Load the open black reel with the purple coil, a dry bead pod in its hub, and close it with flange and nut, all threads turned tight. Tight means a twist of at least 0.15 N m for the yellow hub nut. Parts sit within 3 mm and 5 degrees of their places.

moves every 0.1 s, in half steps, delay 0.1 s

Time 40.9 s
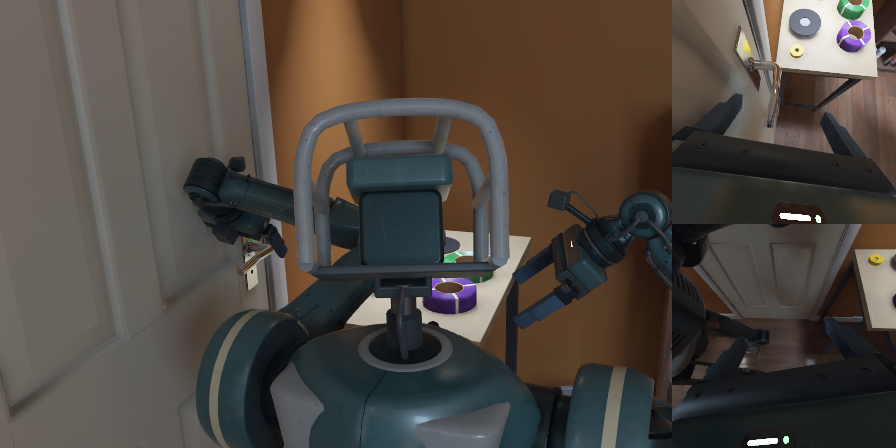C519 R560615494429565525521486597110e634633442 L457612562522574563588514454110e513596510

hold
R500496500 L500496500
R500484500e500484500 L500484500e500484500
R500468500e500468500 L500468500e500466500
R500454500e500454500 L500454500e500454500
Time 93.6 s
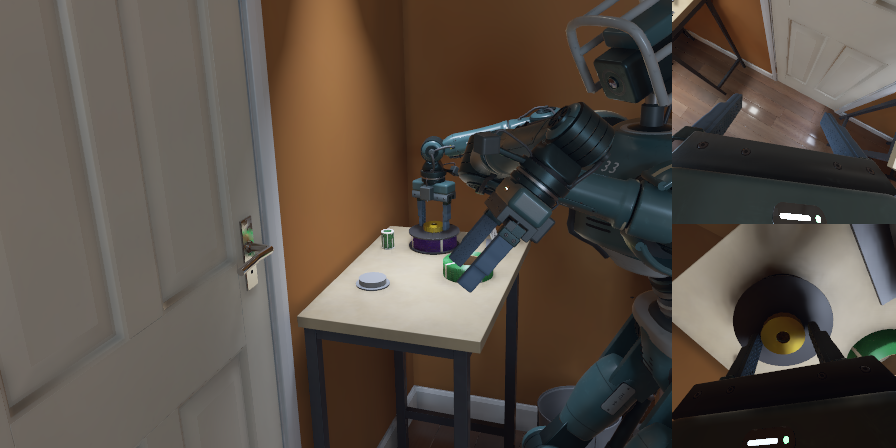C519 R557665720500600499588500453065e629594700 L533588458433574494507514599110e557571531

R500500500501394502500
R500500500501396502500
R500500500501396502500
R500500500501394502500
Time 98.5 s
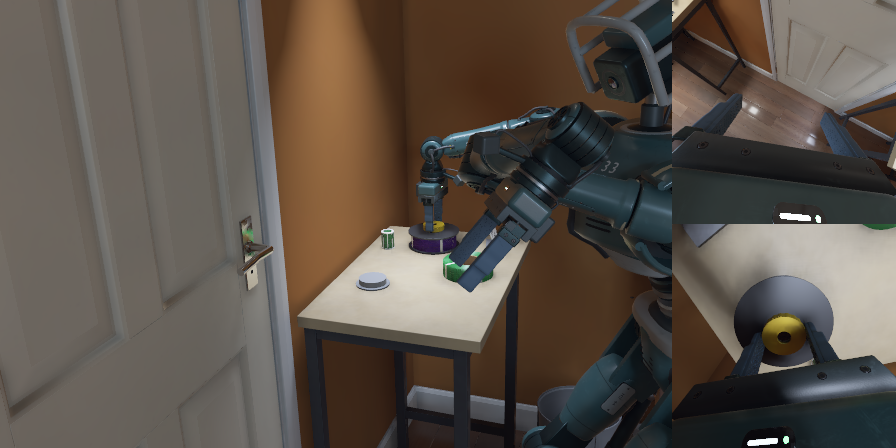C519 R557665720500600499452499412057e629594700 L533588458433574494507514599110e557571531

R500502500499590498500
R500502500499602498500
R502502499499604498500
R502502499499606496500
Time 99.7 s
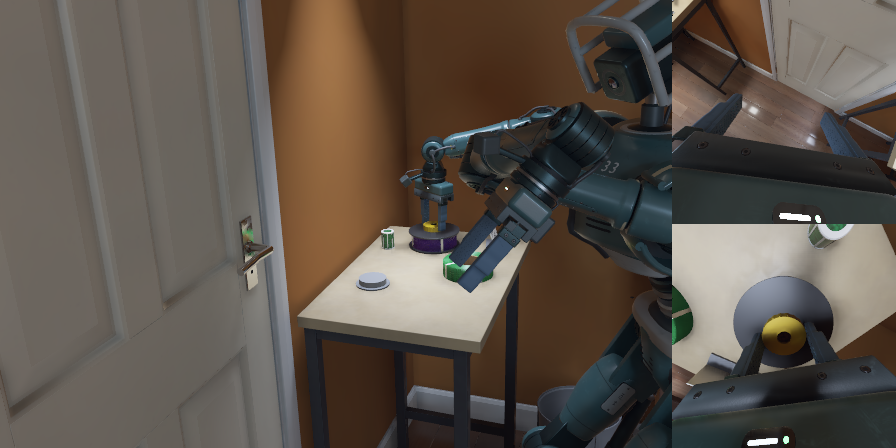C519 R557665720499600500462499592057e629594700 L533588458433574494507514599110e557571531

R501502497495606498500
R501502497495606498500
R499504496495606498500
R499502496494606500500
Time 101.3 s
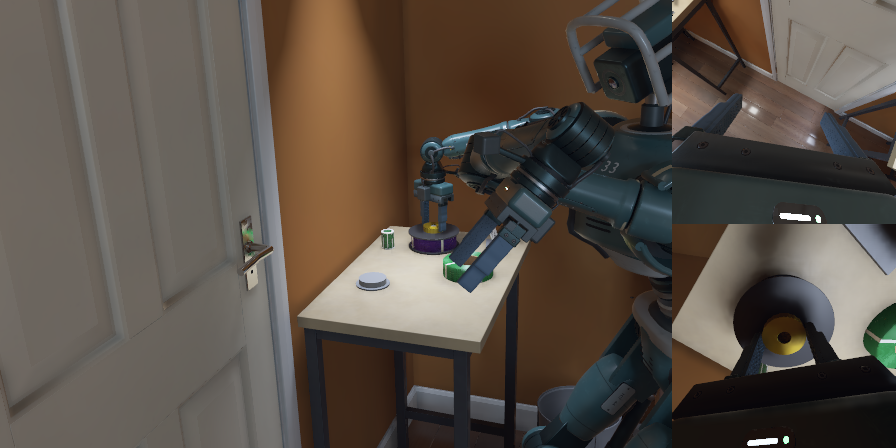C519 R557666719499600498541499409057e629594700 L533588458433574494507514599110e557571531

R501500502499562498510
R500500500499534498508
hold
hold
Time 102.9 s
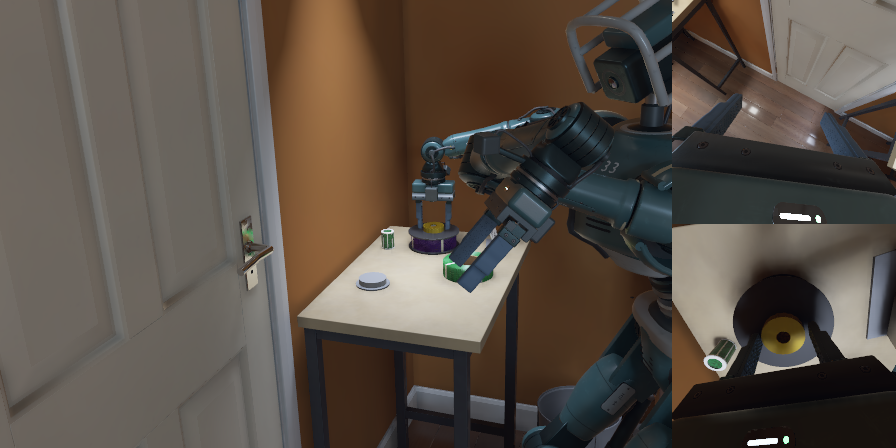C519 R557665720499600498600501491065e629594700 L533588458433574494507514599110e557571531

R500500500501402502500
R500500500501420502500
R500500500501442502500
R500500500500468500500
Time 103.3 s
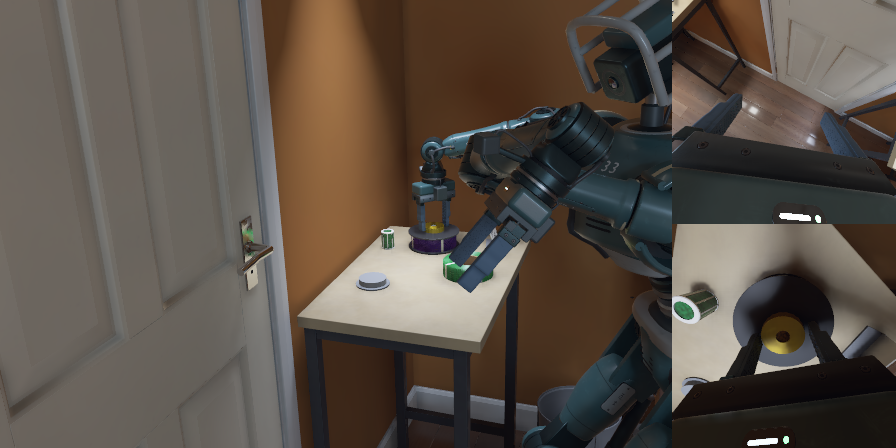C519 R557665720499600498588501547065e629594700 L533588458433574494507514599110e557571531

hold
hold
R500500500501502502460
R500500500501500502460
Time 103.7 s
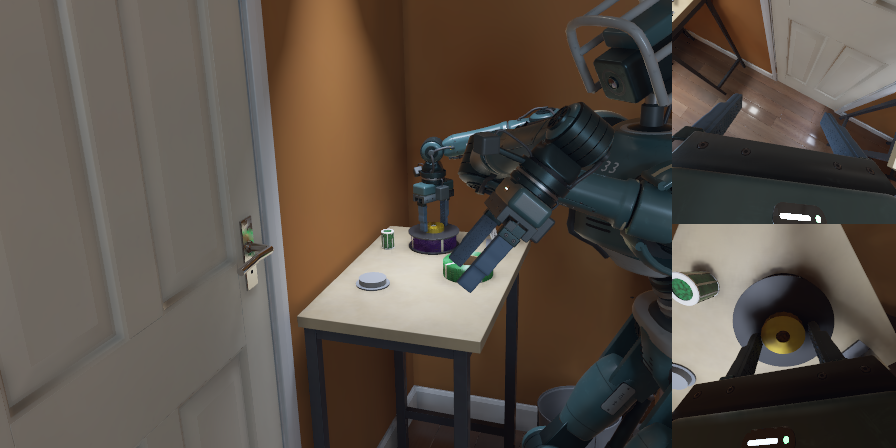C519 R557665720500600498580501559065e628595700 L533588458433574494507514599110e557571531

R500500500500500500460
R500500500499500498490
R500500500500500500490
R500500500502500499490
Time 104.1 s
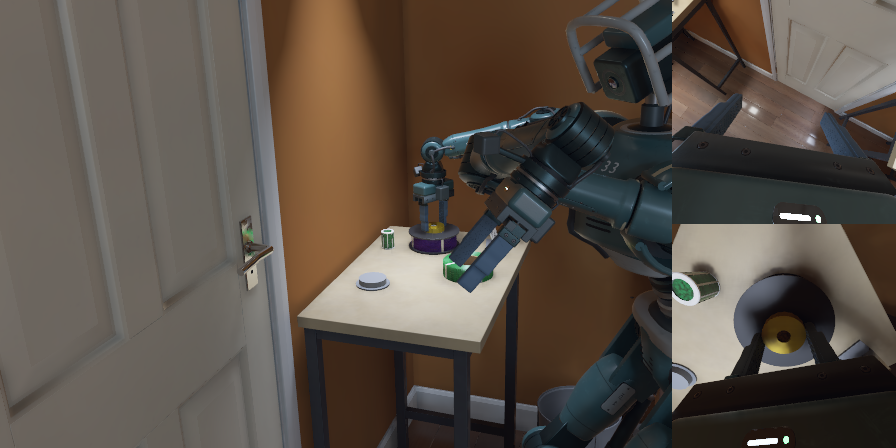C519 R557665720499600498580502559057e629594700 L533588458433574494507514599110e557571531

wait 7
R500502500
hold
hold
R500506500500510500500
R500512500499524498500
R500514500499548498500
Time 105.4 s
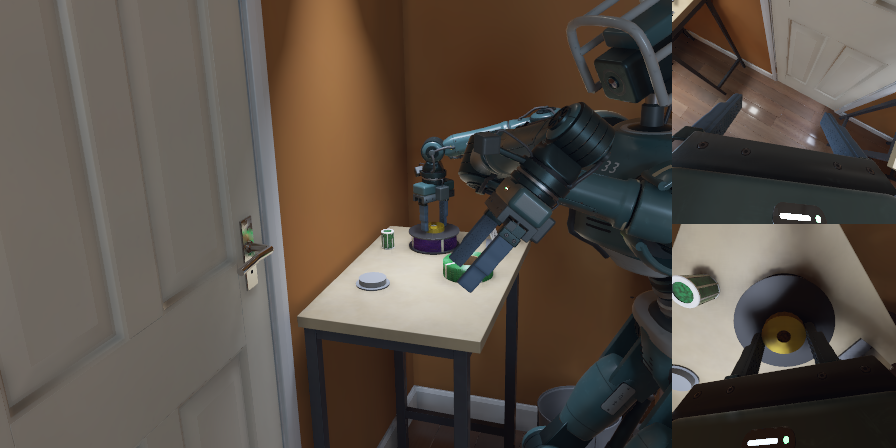C519 R557665720499600498583502555057e629594700 L533588458433574494507514599110e557571531

R500516500499572498500
R500516500499588496500
R500516500499592496500
R500516500499586496500
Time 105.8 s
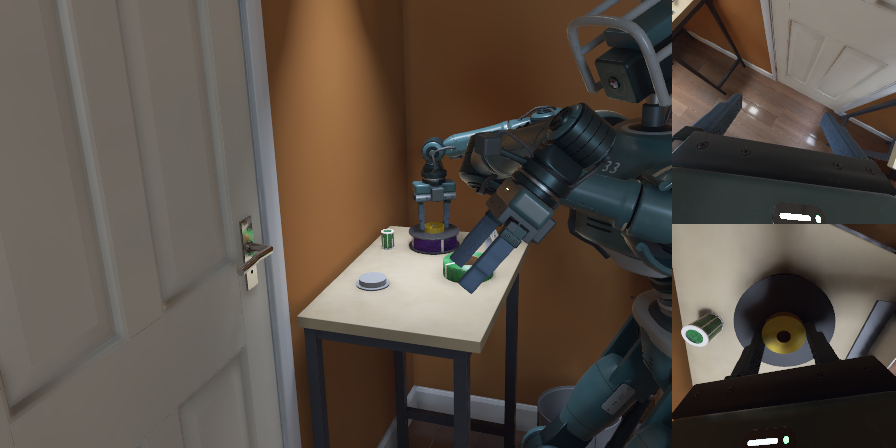C519 R557666720498600499600502505057e629594700 L533588458433574494507514599110e557571531

R500516500499568496500
R500518500499550496500
R500516500497540497500
R500516500496536495500
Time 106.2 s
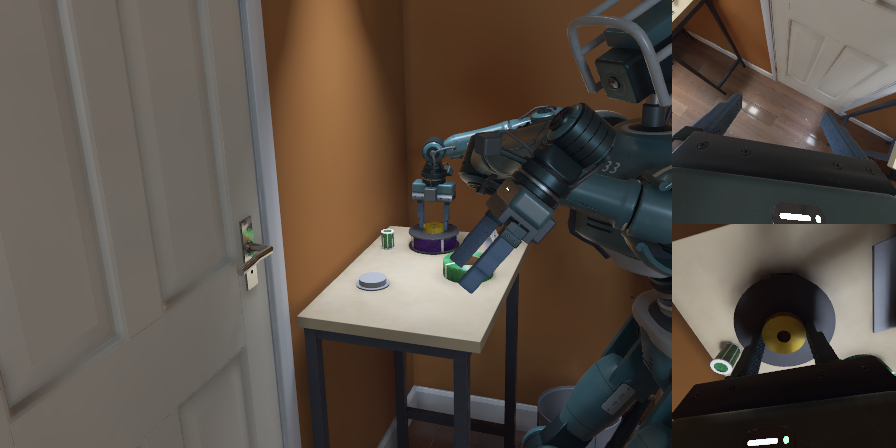C519 R557666720498600500590502457057e629594700 L533588458433574494507514599110e557571531

R500518500496534495500
R502516499499532496500
R502516499499532496500
R502516499497532497500
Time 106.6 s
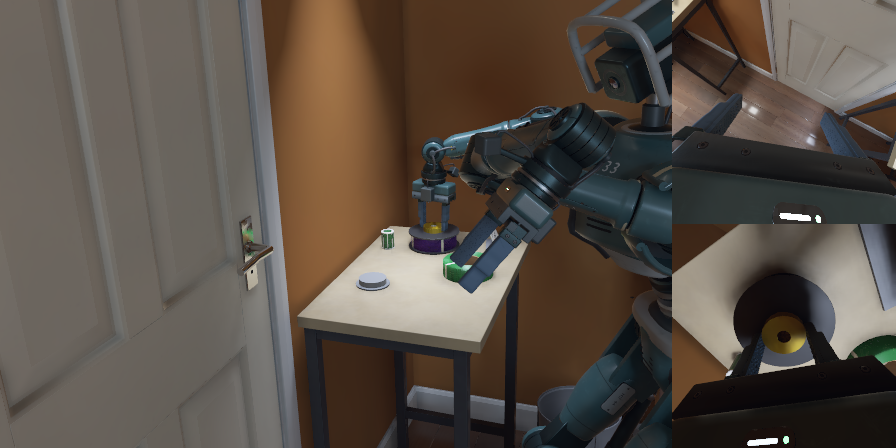C519 R557666720498600499577501437057e629594700 L533588458433574494507514599110e557571531

R502516499497532497500
R502516499497534497500
R502516499496534495500
R502518499496532495500
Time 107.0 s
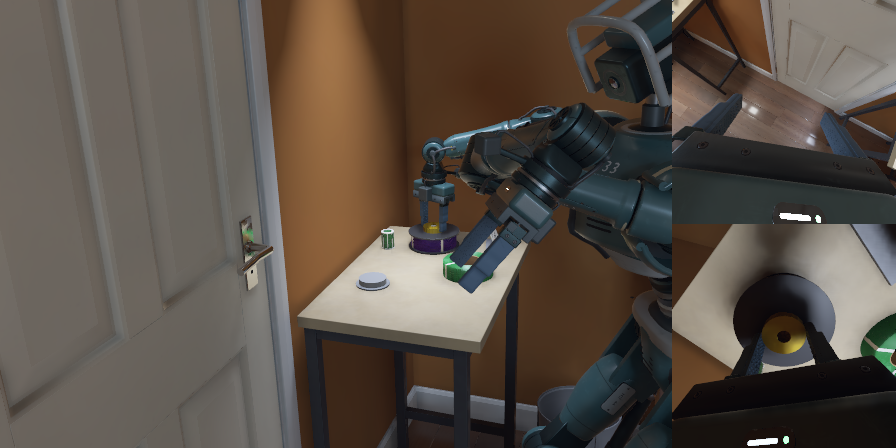C519 R557666720498600500563501422057e629594700 L533588458433574494507514599110e557571531

R504516499496524495500
R499502503500496500500
hold
hold
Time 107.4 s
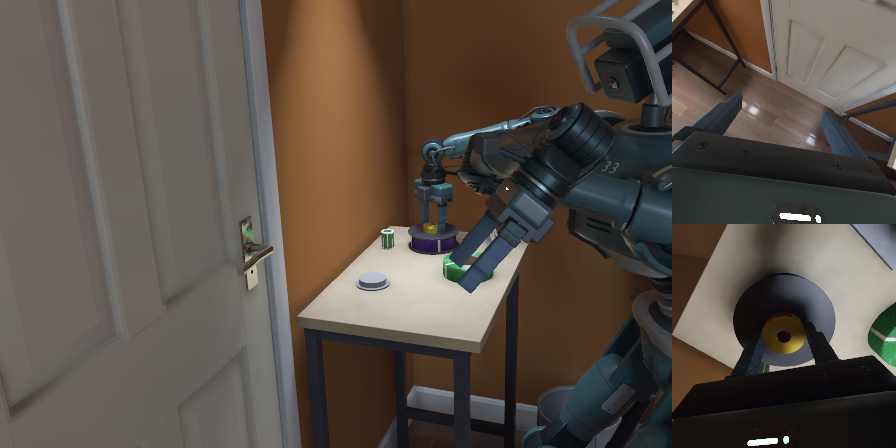C519 R557666720498600500557501418057e629594700 L533588458433574494507514599110e557571531

hold
hold
R499502498500500500515
hold
hold
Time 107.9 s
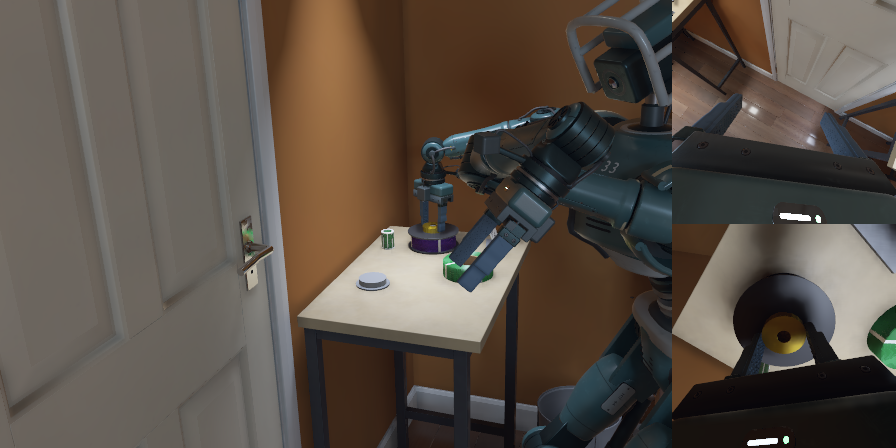C519 R557666720498600500558501418065e629594700 L533588458433574494507514599110e557571531

hold
R501498502500500500506
R501490502
R502476499500500500506
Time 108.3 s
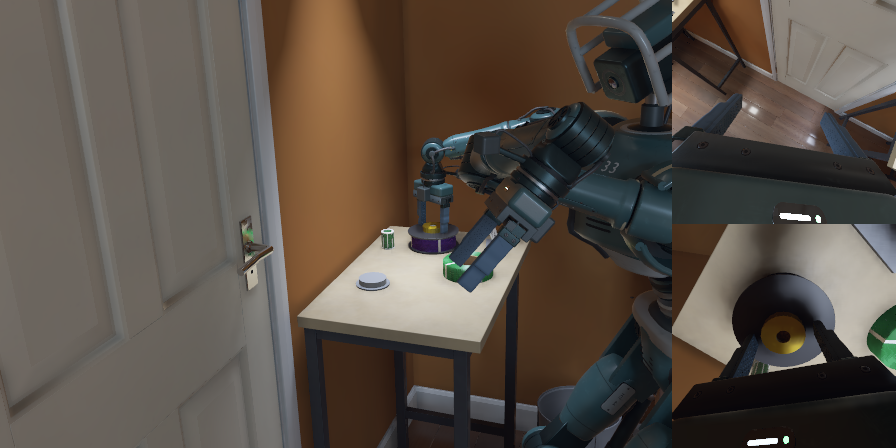C519 R557665720498600500558501418078e629594700 L533588458433574494507514599110e557571531

R504444494
R510418487503500503506
R523412471510500509500
R537426453518500512506
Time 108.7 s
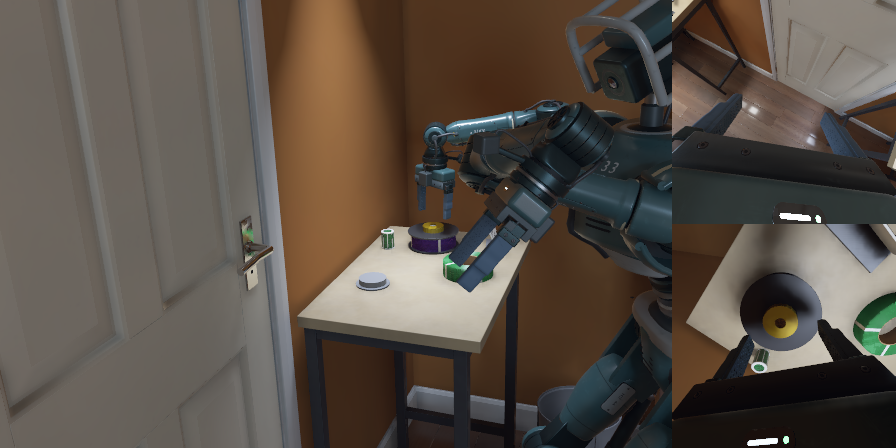C519 R559651717495600503558506419090e635587700 L533588458433574494507514599110e557571531

R546446443521500515500
R546466443522500517504
R534480456525500518500
R521486472523500519500e547470479
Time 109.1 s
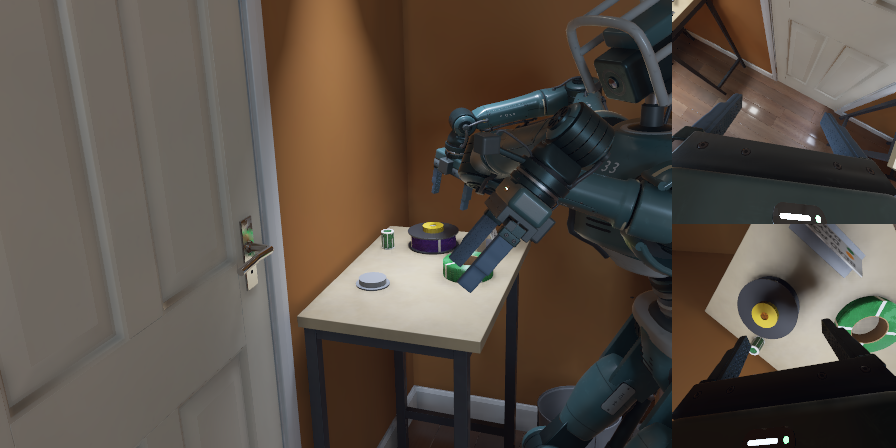C519 R568642706482596521556527421100e651573695 L533588458433574494507514599110e557571531

R509492485517500515500
R503496497510500509500
R500500500506500504500
hold
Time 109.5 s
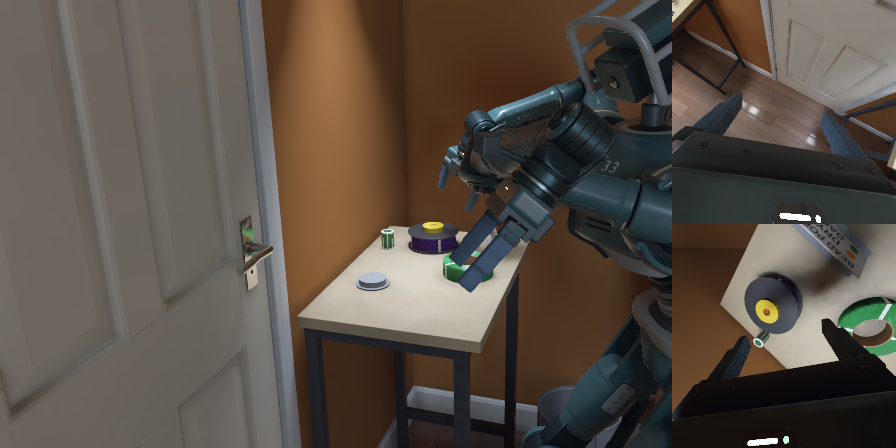C519 R569640704475592529553539424100e656571693 L533588458433574494507514599110e557571531

hold
hold
hold
hold
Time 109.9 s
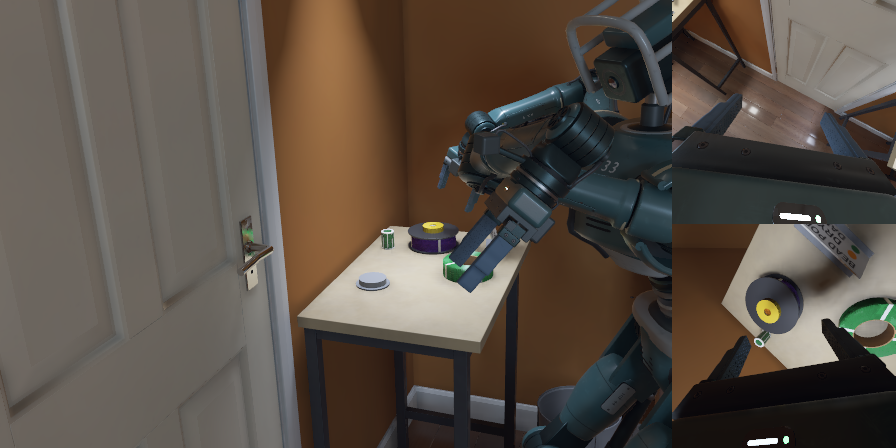C519 R569640704475592529553539425100e656571693 L533588458433574494507514599110e557571531

hold
hold
hold
hold
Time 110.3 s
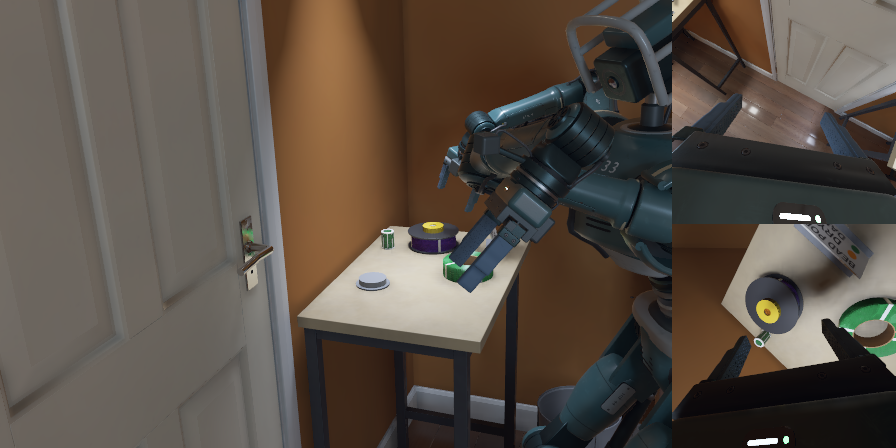C519 R569640704475592529553539424100e656571693 L533588458433574494507514599110e557571531

done
